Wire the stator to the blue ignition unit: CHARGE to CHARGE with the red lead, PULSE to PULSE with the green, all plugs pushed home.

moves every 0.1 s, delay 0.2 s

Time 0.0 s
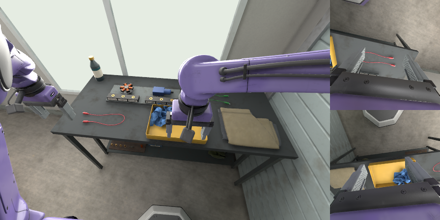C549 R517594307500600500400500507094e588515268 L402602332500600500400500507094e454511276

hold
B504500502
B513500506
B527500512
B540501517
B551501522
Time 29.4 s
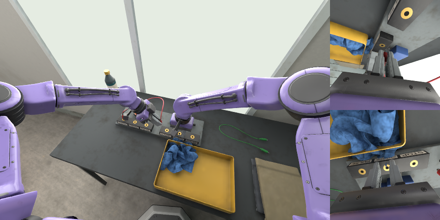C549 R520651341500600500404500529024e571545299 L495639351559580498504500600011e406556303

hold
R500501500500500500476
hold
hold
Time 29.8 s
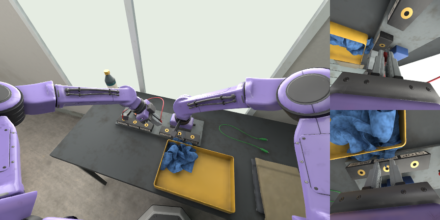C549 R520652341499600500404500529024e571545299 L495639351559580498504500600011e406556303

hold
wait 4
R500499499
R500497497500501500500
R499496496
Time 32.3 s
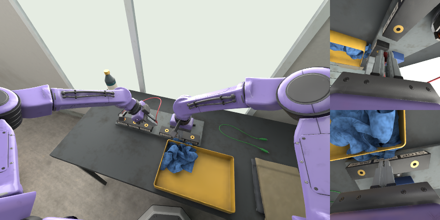C549 R520651340500600500405500530002e571544298 L488644353560580498504500600011e402560302

L499513500
L500511500
L500511500
L500511500
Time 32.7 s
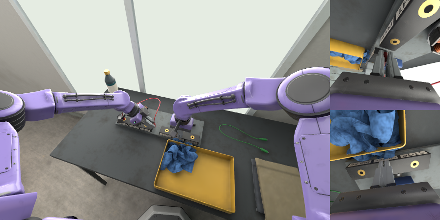C549 R520651340500600500405500530002e571544298 L486649353559580498504500600011e403562303

L499513500
L499514500
hold
hold
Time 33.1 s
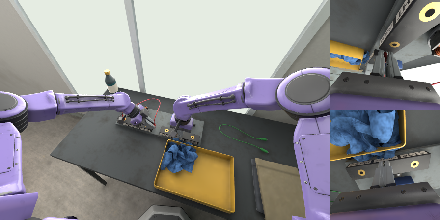C549 R520652341500600501405499530002e571545299 L486650354560580498504500600011e402564304

hold
R500496500499499499500
R500495499
R500494498498499499500
R499493497
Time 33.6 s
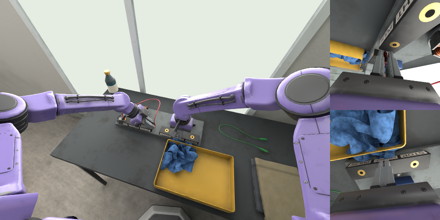C549 R519652341500600501404500529002e570545299 L486650354561580498504500600011e402564304

R499492496
R499491495
R499491494
R498490493
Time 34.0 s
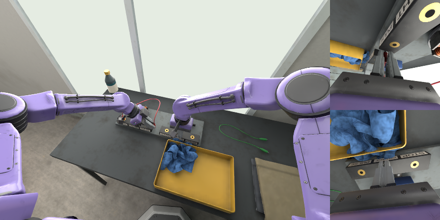C549 R519651340500600501404500529002e570544299 L486649353561580498504500600011e402563303

R498489493
R498488492
R498487492
R498486491
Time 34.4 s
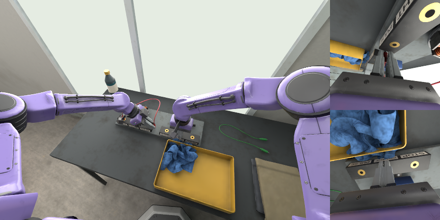C549 R519651340500600501404500529002e570544298 L486649353561580498504500600011e402563303

R500500500500500500500 L500500500500500500500
hold
hold
L500500501
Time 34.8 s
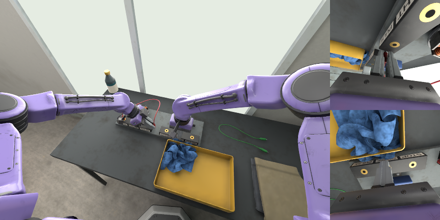C549 R519650340500600501404500529000e570543299 L486650354560580498504500600011e402564304

hold
R499501499
hold
R499500500500500500524 L500500500
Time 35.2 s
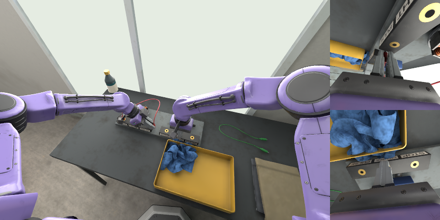C549 R519651340500600501404500529000e570543298 L486649353560580497504500600011e402563303

R500499500
R501497499499500500500 L501500500
R501492499
R500488500
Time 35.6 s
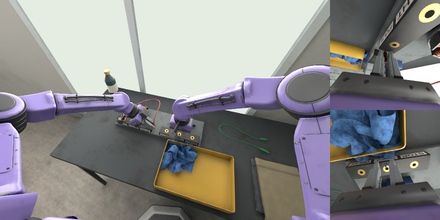C549 R519651340500600501404500529024e570543298 L486649353561580497504500600011e402563303

R500486502
R500486504
R500489504
hold
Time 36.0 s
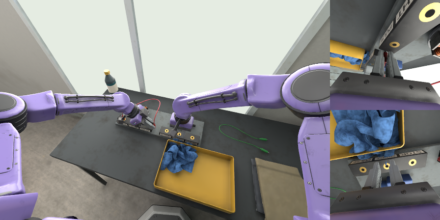C549 R519648340500600500404500529024e570542297 L486649353560580497504500600011e402563303

hold
hold
hold
R502506503
R503511506499500501500
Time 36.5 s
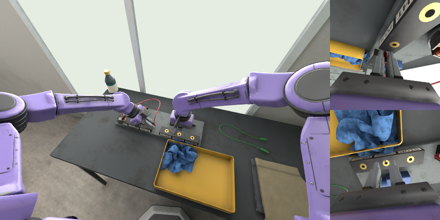C549 R519645341500600500404500529024e571541297 L486649353560580497504500600011e402563303

R503515506e502514506
R502514504e502512505 L500500500
R501512501500500500500e500509504
R500510500
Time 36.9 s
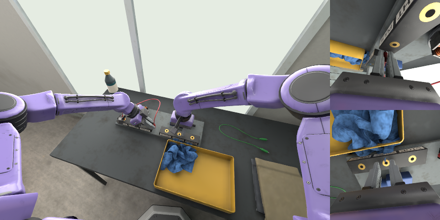C549 R520649342500600499404500529024e571543298 L486649353560580497504500600011e402563303

R499508500
R500507500
R500505500
hold
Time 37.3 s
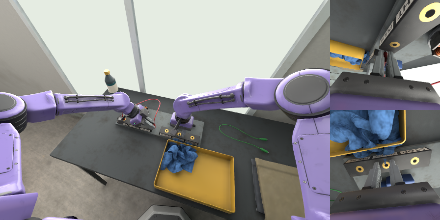C549 R520652342500600500404500529024e571546299 L486649353560580497504500600011e402563303

R500505500500500500476
hold
hold
hold
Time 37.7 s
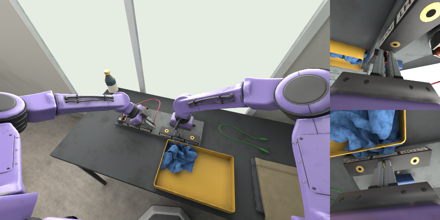C549 R520652343500600500404500529002e570545300 L486649353560580497504500600011e402563303

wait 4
R500503500500500500524
R500501500
R502500500
R503497499 L501498500
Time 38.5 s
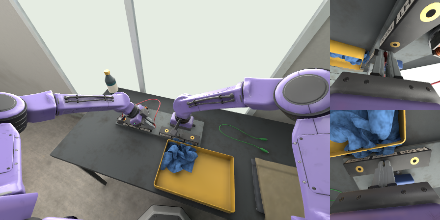C549 R520651343500600500404500529025e570545299 L486649353560580497504500600011e402563303

R503486499 L501490500
R505473498 L503480499
R518461493e524476484 L512474496
R533457487 L524472491
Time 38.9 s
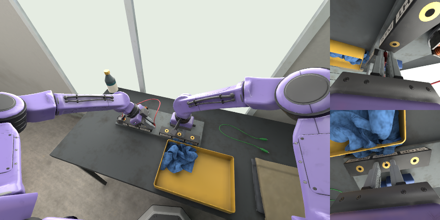C549 R520651342500600500404500529026e570544298 L486649353560580497504500600011e402563302

R549459482 L538480487
R557464478 L546488485500500501500
R558470477e551480464 L550495483
R553474479499500500500 L550498483
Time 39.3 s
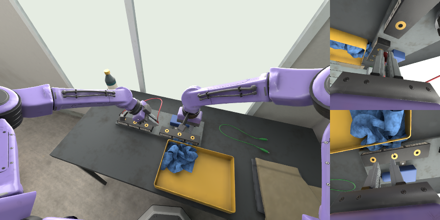C549 R529638339500600501404500529026e580536292 L492640351560580497504500600011e405557303

R543480483 L548501484
R532485487 L544504486
R519491492 L535506490
L524507493
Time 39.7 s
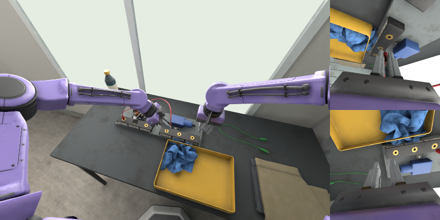C549 R546629333499600501404499529026e595530281 L508639346560580497504500600011e415553307

L513505496
R500500499
hold
L501500500
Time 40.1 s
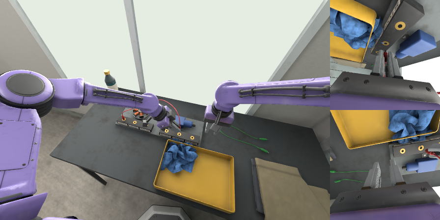C549 R550626331500600500404500529026e599529277 L518641343560580497504500600011e423553309

hold
hold
L500506500
L499511499
L499515499
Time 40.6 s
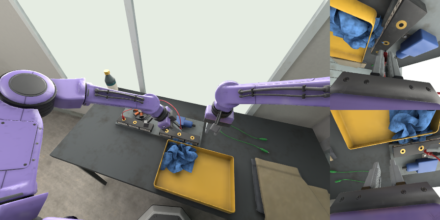C549 R551627330500600500404500529026e599529277 L518642343560580497504500600011e424553309

L500514499500499500500
L500511499
L500508499
L500507500
